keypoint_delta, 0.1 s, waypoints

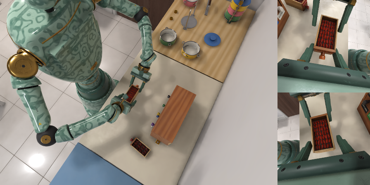R -84 972 331, 36 71 61, 86 0 -51, 76. L -42 977 403, -36 71 -60, -86 0 51, 56. Base. Camera 1090, -2 93 36, 100 2 0

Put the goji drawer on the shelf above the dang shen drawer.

R496489493500499500500499499 L500499500510501494492500505 B500500500
